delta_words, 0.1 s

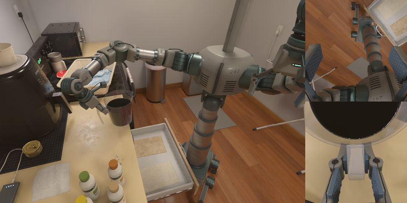R -243 560 628, 37 88 31, 63 1 -77, 18. L 321 263 343, 0 100 0, -88 0 48, 96. Base. Camera 1170, 1 62 78, 100 -1 0

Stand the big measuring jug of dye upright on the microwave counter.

R right 29 up 8 away 2 tipaway 1 ccw 9 tipright 3 close 18 L right 1 tipaway 0 B500500500
